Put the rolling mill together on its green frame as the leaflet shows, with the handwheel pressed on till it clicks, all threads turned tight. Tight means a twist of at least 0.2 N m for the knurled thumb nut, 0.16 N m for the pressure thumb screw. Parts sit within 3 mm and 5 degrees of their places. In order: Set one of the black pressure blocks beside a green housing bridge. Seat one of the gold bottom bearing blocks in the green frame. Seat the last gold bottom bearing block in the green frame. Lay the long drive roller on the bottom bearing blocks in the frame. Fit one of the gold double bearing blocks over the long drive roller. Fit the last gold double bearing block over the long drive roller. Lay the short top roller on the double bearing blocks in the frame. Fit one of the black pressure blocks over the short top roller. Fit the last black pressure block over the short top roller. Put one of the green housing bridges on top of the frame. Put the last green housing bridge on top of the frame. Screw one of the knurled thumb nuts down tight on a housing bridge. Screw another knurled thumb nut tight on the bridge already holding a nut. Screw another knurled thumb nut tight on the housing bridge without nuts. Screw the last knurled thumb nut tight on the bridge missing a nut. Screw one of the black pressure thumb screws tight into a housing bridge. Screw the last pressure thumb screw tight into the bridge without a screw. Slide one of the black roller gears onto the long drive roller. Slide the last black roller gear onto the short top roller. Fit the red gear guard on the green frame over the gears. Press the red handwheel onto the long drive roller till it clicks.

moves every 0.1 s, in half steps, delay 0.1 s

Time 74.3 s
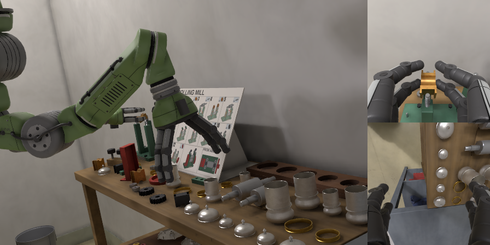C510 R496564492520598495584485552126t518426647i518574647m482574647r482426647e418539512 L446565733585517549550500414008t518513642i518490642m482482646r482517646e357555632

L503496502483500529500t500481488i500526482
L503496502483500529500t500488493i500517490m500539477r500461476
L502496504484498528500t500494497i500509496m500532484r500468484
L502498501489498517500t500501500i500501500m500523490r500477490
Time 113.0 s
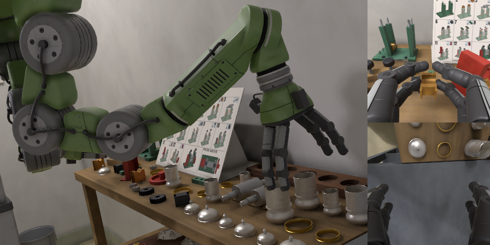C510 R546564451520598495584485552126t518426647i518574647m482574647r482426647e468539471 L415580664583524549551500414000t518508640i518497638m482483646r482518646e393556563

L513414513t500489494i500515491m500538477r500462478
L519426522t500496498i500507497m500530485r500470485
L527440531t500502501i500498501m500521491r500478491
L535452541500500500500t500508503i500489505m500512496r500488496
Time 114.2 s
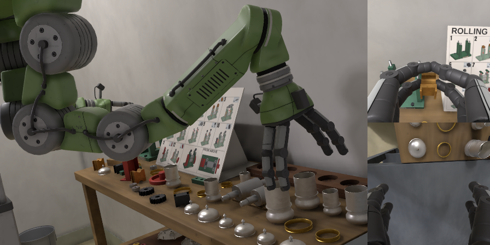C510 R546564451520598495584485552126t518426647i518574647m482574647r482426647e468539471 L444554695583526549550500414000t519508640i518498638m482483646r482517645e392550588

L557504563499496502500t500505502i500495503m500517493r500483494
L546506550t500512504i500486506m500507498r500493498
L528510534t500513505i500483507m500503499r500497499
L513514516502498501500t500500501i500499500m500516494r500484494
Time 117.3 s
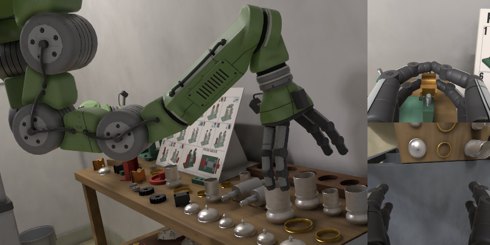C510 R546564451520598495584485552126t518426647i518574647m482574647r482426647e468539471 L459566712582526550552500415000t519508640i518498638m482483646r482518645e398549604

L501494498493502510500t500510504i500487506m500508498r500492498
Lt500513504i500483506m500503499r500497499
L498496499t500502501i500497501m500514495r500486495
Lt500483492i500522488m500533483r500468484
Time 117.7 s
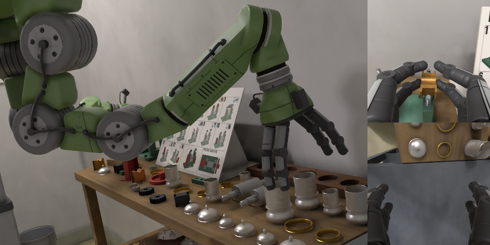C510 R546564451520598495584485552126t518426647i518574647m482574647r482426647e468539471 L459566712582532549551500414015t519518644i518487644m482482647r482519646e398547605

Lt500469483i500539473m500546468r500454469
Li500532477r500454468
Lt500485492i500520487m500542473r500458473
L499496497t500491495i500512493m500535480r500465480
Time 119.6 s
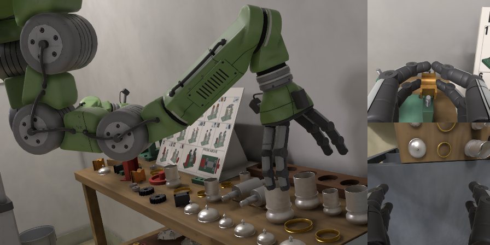C510 R546564451520598495584485552126t518426647i518574647m482574647r482426647e468539471 L459566712582532549551500414005t518513642i518493641m482482646r482518646e398547605

L497496498497500505500t500476488i500530481m500540476r500460476
Lt500471483i500538472m500546468r500454468
Lt500482489i500525482
Lt500489494i500516491m500539477r500461477
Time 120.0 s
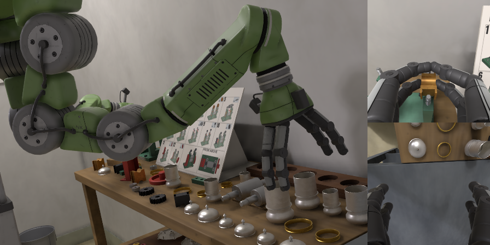C510 R546564451520598495584485552126t518426647i518574647m482574647r482426647e468539471 L459566712581534548551500414000t518508640i518498637m482483646r482517645e398546605

Lt500495497i500508496m500531484r500469484
Lt500501500i500499501m500523490r500478490
Lt500508503i500491505m500513496r500487496
Lt500514505i500482508m500503500r500497500
Lt500505502i500492503m500512496r500489496
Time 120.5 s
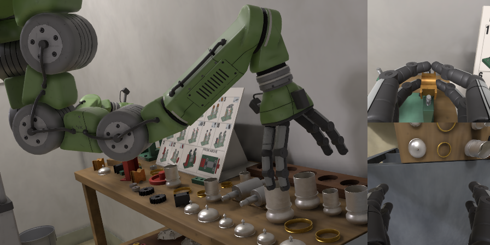C510 R546564451520598495584485552126t518426647i518574647m482574647r482426647e468539471 L459566712581534548551500414004t518513642i518493641m482482646r482518646e398546605

Lt500486494i500517490m500531484r500469485
Lt500471484i500537474m500545469r500455470
Lt500475486i500533477m500546468r500454468
Lt500484491i500521487m500543472r500457472
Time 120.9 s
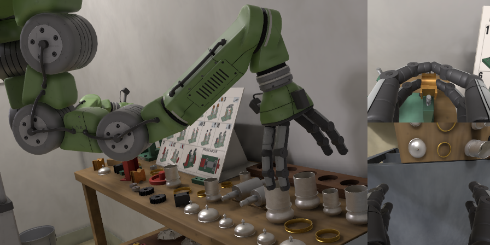C510 R546564451520598495584485552126t518426647i518574647m482574647r482426647e468539471 L459566712581534548551500414000t518508640i518498637m482483645r482518646e398546605

Lt500491495i500513493m500536480r500464480
L501498498499500502500t500497498i500505498m500528486r500472486
L503496499498500506500t500504501i500496502m500519492r500481492
Lt500510504i500487506m500509497r500491497
L499496497t500513504i500482507m500503499r500497499
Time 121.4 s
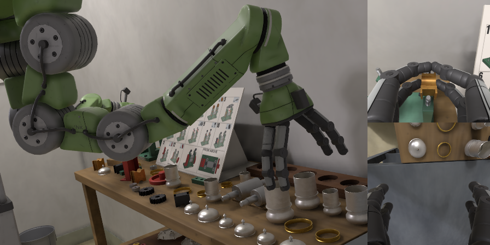C510 R546564451520598495584485552126t518426647i518574647m482574647r482426647e468539471 L459566712580536548551500414000t518510641i518497638m482483646r482518646e399546606

Lt500501500i500498501m500515494r500484494
Lt500482492i500523487m500534482r500466482
Lt501469483i500540472m500546468r500453468
Lt500477487i500530479
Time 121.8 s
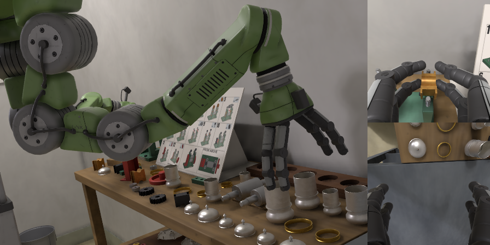C510 R546564451520598495584485552126t518426647i518574647m482574647r482426647e468539471 L459566712580537548551500414003t518512641i518493641m482482646r482518646e399545606

Lt500485491i500520487m500542473r500458473
Lt500491496i500512494m500535481r500465481
Lt500498499i500504499m500527488r500473488
Lt500504502i500495503m500518493r500482493
Lt500510504i500486506m500508498r500492498
Lt500512504i500483506m500503499r500497499
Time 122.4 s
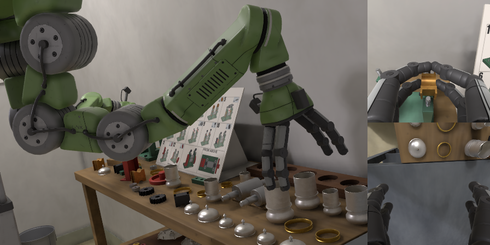C510 R546564451520598495584485552126t518426647i518574647m482574647r482426647e468539471 L459566712580537548551500414000t518510641i518497639m482482646r482518646e399545606

Lt500502501i500497501m500514495r500486495
L498498499497500501500t500483492i500522488m500532483r500468483
L497496498496502502500t500470482i500539472m500546468r500454468
Lt500476485i500532477m500546468r500454468
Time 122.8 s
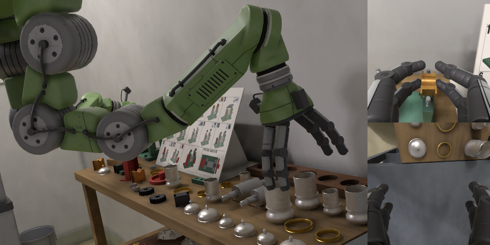C510 R546564451520598495584485552126t518426647i518574647m482574647r482426647e468539471 L459566712580537547551500414005t518513642i518492641m482482646r482518646e399545606

L497498498499500502500t500487493i500518489m500540476r500460476
Lt500493497i500510496m500533483r500467483
L499498497t500499500i500501500m500524489r500476489
Lt500506503i500493504m500515495r500485495
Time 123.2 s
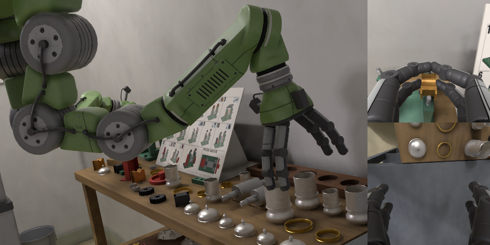C510 R546564451520598495584485552126t518426647i518574647m482574647r482426647e468539471 L459566712580539546551499414000t518508640i518498638m482483645r482518645e399544606

L499500497t500512504i500484507m500505499r500495499
L498506499
L498510499t500492496i500510494m500525488r500475488
L498510499t500474486i500533478m500541474r500459474
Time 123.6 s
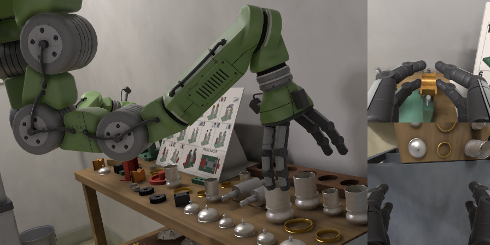C510 R546564451520598495584485552126t518426647i518574647m482574647r482426647e468539471 L459567712580539546551499414018t518519644i518485644m482481646r482519646e399545606

Lt500472484i500537473m500546468r500454468
L499500497t500483490i500523484m500545470r500455470
Lt501489494i500515492m500538478r500462478
Lt501496498i500507497m500530485r500470485
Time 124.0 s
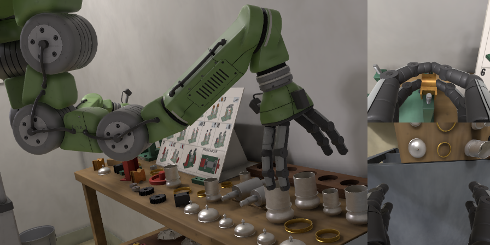C510 R546564451520598495584485552126t518426647i518574647m482574647r482426647e468539471 L459568712580539546551499414000t518508640i518498637m482483645r482517645e399545606

Lt500502501i500499502m500521491r500478491
Lt500508503i500490505m500512496r500488496
Lt500513504i500482507m500503499r500497499
Lt500509503i500487505m500505498r500495498
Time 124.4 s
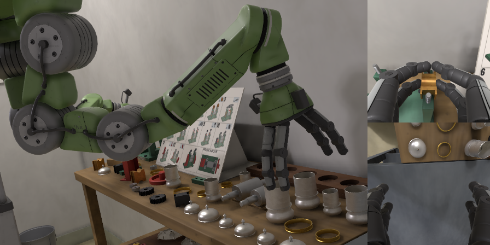C510 R546564451520598495584485552126t518426647i518574647m482574647r482426647e468539471 L459568712580539546551499414005t518514642i518493641m482482646r482518646e399545606

Lt500490496i500513494m500525489r500475489
Lt500473487i500535478m500541475r500458475
Lt500471484i500538473m500546468r500454469
Lt500482490i500524483m500545470r500455470
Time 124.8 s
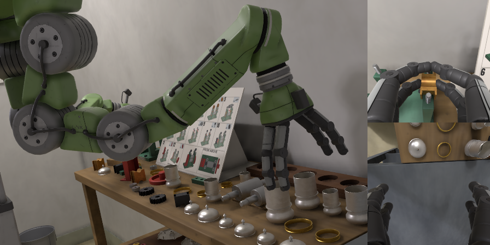C510 R546564451520598495584485552126t518426647i518574647m482574647r482426647e468539471 L459568712580539546551499414000t519508640i518498638m482483645r482517645e399545606

Lt500489494i500515491m500538478r500462478
L497504498503500495500t500495497i500507496m500530485r500470485
L497518498508500488500t500502500i500499501m500522491r500479491
L496534495509500487500t500508503i500490505m500512496r500488496
L498540496508498488500t500514505i500482507m500503499r500497499
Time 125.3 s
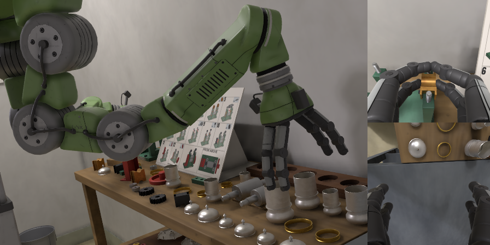C510 R546564451520598495584485552126t518426647i518574647m482574647r482426647e468539471 L459570712581535547551500414000t519509640i518497639m482482646r482518646e398547606

L497544498506498492500t500505502i500493503m500512496r500488496
L498550499t500486494i500518490m500531485r500470485
L499552497t500471484i500538474m500545470r500455470
L499552497t500475485i500535475m500546468r500454468
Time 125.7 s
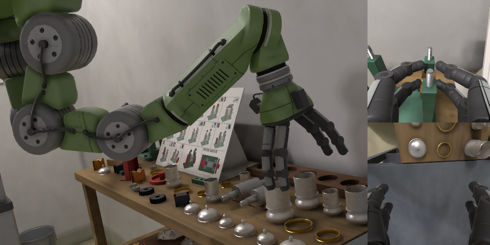C510 R546564451520598495584485552126t518426647i518574647m482574647r482426647e468539471 L459580712582528549551500414009t519514642i518489642m482482646r482518646e398552605

L501552496498500503500t500478487i500534476m500544469r500454469
L502552494495502507500
L502546494494502508500i500535476
L502542494493500510500m500544470
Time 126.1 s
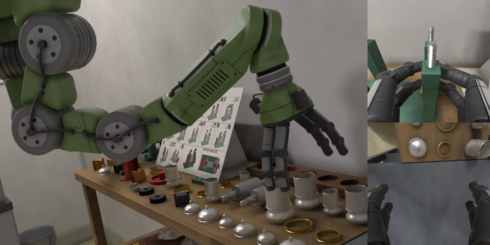C510 R546564451520598495584485552126t518426647i518574647m482574647r482426647e468539471 L459587712582528549551501414004t519510641i518490642m482484645r482518646e398553607

L503534495t499478487i500536475
hold
hold
hold
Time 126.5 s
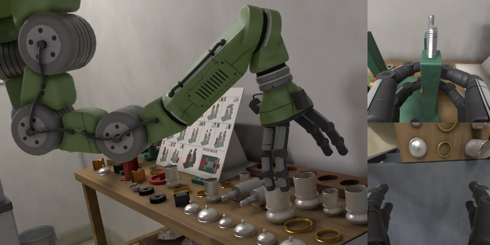C510 R546564450520598495584485552126t518426647i518574647m482574647r482426647e468539471 L459589712582530550552501414004t519510641i518490642m482484645r482518646e398553607

L502520494497502501500
L500514493501502496500
L500512493502502494500
L500514493502500497500
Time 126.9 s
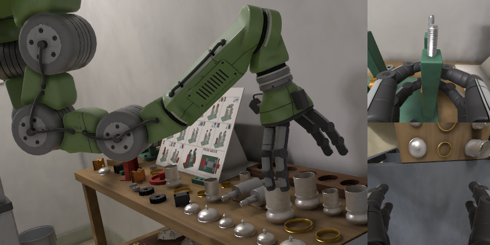C510 R546564451520598495584485552126t518426647i518574647m482574647r482426647e468539471 L459590712583527550551500414004t519510641i518490642m482484645r482518646e398554607

L500518493500500500500
L500524493
hold
L500524493
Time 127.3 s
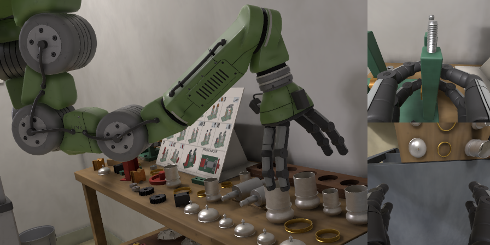C510 R546564451520598495584485552126t518426647i518574647m482574647r482426647e468539471 L459590712583524550552501414004t519510642i518490643m482484645r482518645e398554607

hold
hold
L499514494
L499508494t499479489i500534477m500542473r500457473
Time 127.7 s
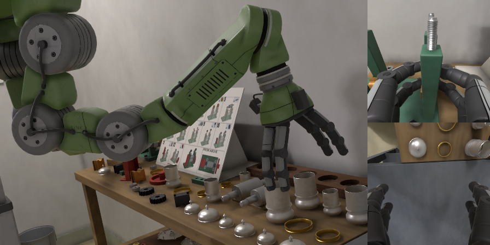C510 R546564451520598495584485552126t518426647i518574647m482574647r482426647e468539471 L459590712583524550552501414004t519510642i518490643m482484645r482518645e398555607

L499502494t499485493i500527484m500535480r500464480
L499498494t499490496i500519490m500527487r500472487
L499496497t500495498i500513494m500520491r500479491
Lt500499500i500508497m500515494r500483494
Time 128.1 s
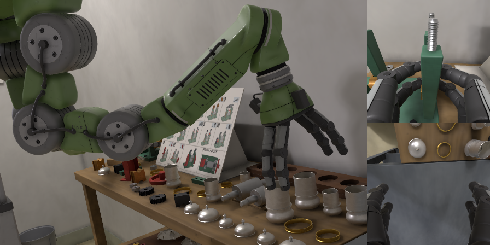C510 R546564451520598495584486552126t518426647i518574647m482574647r482426647e468539471 L458590712583525550551500414004t519510642i518490643m482483646r482518646e398555606

Lt500501501i500504499m500511496r500488496
Lt500503501i500501499m500508497r500491497
L501500496t500505502i500498501m500506498r500493498
L501504496t500506503i500496502m500504499r500495499
L499508497t500505502i500495502m500504499
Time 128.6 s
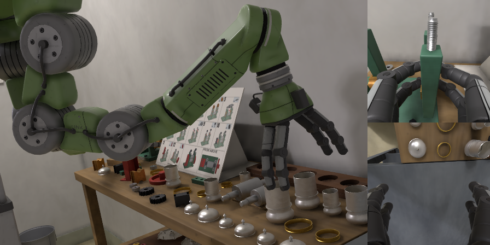C510 R546564451520598495584485552126t518426647i518574647m482574647r482426647e468539471 L458591712583526550551500414009t519514644i518489644m482482646r482519646e398555606

L498508499t500504502i500492503m500500501r500499500
L498508499r500499500
L498506499i500496501
Li500499500m500501499r500498500
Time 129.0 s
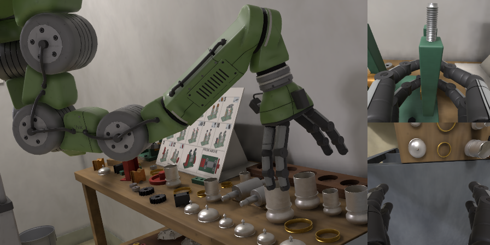C510 R546564451520598495584485552126t518426647i518574647m482574647r482426647e468539471 L459592712583526550551500414021t519519647i518482647m482480647r482520647e398555607

hold
Lm500502499
Lr500497499
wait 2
L498500499m500503499
L498502499r500497499
hold
Lr500496499
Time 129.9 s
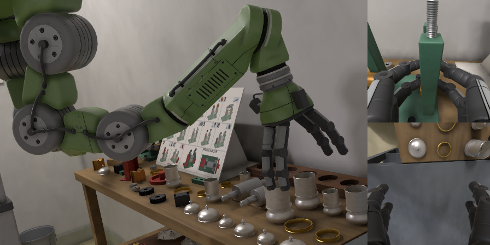C510 R546564451520598495584485552126t518426647i518574647m482574647r482426647e468539471 L458593712583526550551500414022t519519647i518481646m482481647r482519647e398555607

Lm500503499
hold
Lt500506500i500494500m500497499r500503499
Lm500495499r500504499
Lm500494500r500505499
Lr500504500
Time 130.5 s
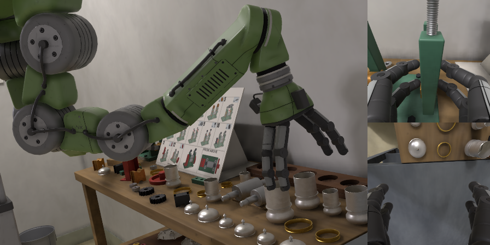C510 R546564451520598495584485552126t518426647i518574647m482574647r482426647e468539471 L458593712583526550551500414032t519524647i518477647m482478646r482522646e398555607

Li500499500m500498501
Lr500501501
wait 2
L499484497
L499460497
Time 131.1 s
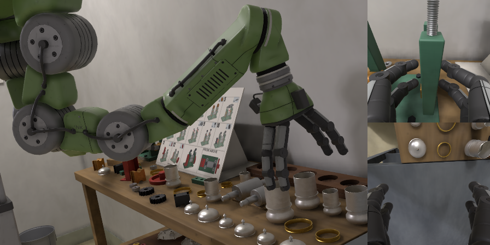C510 R546564451520598495584485552126t518426647i518574647m482574647r482426647e468539471 L458593712583526550551500414034t519525647i518475647m482475647r482525647e398555607

L498438499
L498418499
L498408499
L501406498
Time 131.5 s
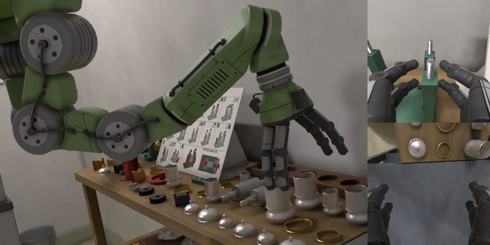C510 R546564451520598495584485552126t518426647i518574647m482574647r482426647e468539471 L458579712583526550551500414034t519525647i518475647m482475647r482525647e398553605

L501414498
L501426496500502500500
L504446483504508505500t500506500i500495500m500495500r500505500
L512470465505516513500t500508500i500492500m500493500r500507500
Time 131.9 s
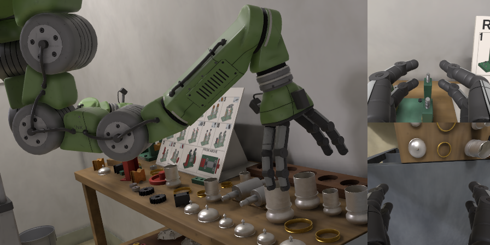C510 R546564451520598495584485552126t518426647i518574647m482574647r482426647e468539471 L459562711583526549551501414034t519525647i518475647m482475647r482525647e398549604

L523490441508526520500
L535504420512536525500
L540514406515542527500i500499500
L540516402518546527500
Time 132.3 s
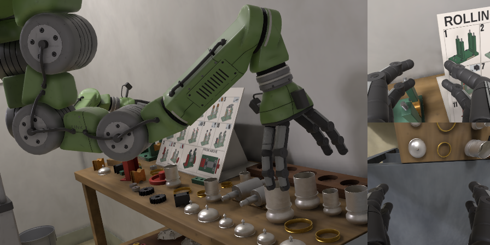C510 R546564451520598495584485552126t518426647i518574647m482574647r482426647e468539471 L465561697587537534531514406049t519532647i518468647m482468647r482532647e398548601

L542514403518548527500
L543516401518550524500
L543518401518550524500
L543516401520550523500
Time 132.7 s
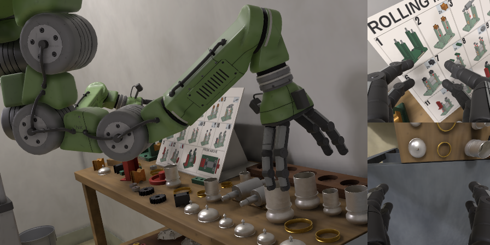C510 R546564451520598495584485552126t518426647i518574647m482574647r482426647e468539471 L474565675586550510494530405049t519533647i518468647m482468647r482532647e401548596

L544516399520550523500
L543516398520550521500
L543516398521550519500
L544516399521552519500
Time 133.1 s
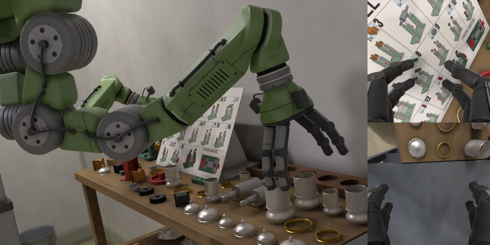C510 R546564451520598495584486552126t518426647i518574647m482574647r482426647e468539471 L483569654576564491457540419049t519533647i518468647m482468647r482532647e405547591

L544516399521552519500
L544518399521552519500
L544516399522550517500
L544514399521550515500
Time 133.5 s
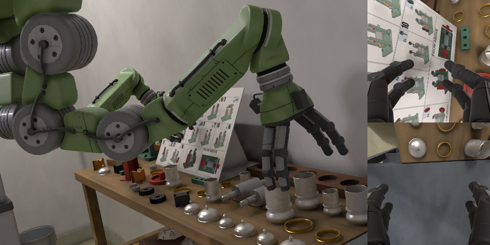C510 R546564451520598495584486552126t518426647i518574647m482574647r482426647e468539471 L492573632560577477426543449049t519533647i518468647m482468647r482532647e410547587

L544516399521550515500
L544516399521550515500
L543516398523550513500
L543516398521550512500
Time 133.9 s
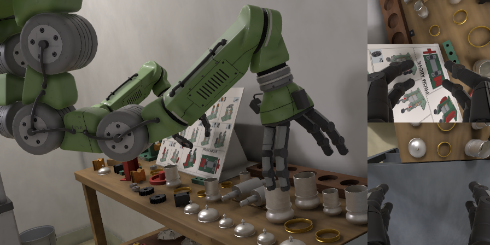C510 R546564451520598495584486552126t518426647i518574647m482574647r482426647e468539471 L501577610541587472409539487049t519533647i518468647m482468647r482532647e417546582

L544514399521550512500
L544514399524550511500
L541516400524550511500
L540516399522548510500
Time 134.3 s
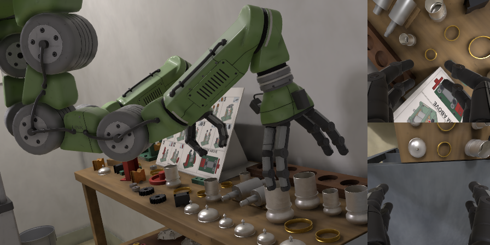C510 R546564451520598495584486552126t518426647i518574647m482574647r482426647e468539471 L511581588523594476409529528049t519533647i518468647m482468647r482532647e426544577

L543514398523548509500
L543516398523548509500
L541516400522548507500
L541516400520548509500
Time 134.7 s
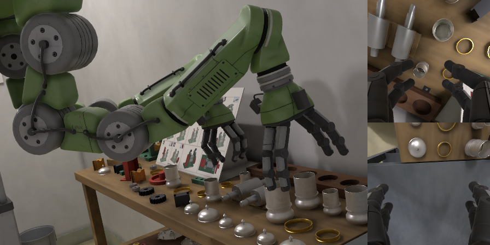C510 R546564451520598495584485552126t518426647i518574647m482574647r482426647e468539471 L520585566508599488424514563049t519533647i518468647m482468647r482532647e438541568

L535512413519542508500
L526508430515534506500
L515506457508522503500
L505502482
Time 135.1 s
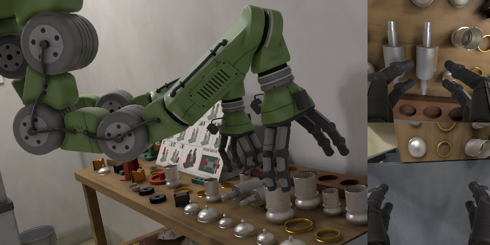C510 R547564451520598495584486552126t518426647i518574647m482574647r482426647e468539471 L527588549500600500445500584049t519533647i518468647m482468647r482532647e450536558

hold
hold
L498498503500500500500
L497498501
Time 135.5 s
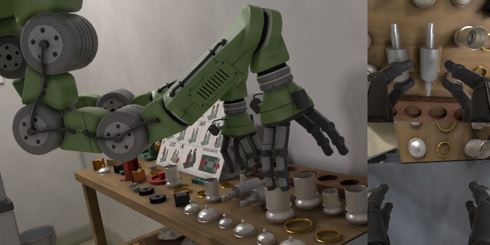C510 R546564451520598495584485552126t518426647i518574647m482574647r482426647e468539471 L527588548500600500447500585049t519533647i518468647m482468647r482532647e451536556

hold
L497510501
L498528503
L497544505
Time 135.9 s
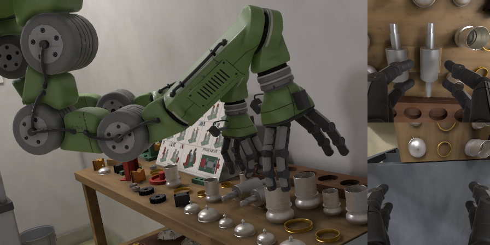C510 R546564451520598495584485552126t518426647i518574647m482574647r482426647e468539471 L527590548499600500447500585049t519533647i518468647m482468647r482532647e451536556

L498548503
L497542501
L497530501
L497518501t500495500i500505500m500505500r500495500
